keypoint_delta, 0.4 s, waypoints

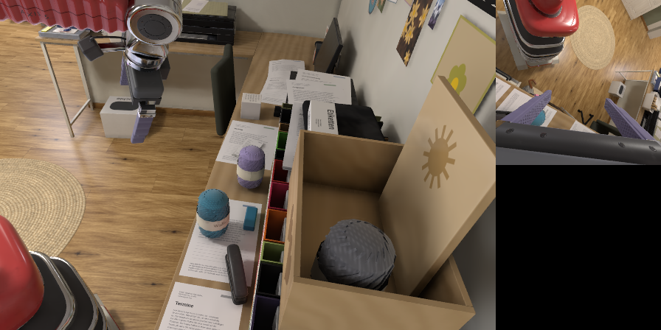R -215 363 604, -35 85 40, -31 -50 81, 128. Camera 781, 5 64 77, 100 -7 0

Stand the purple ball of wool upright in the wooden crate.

R518515565592493491455555403
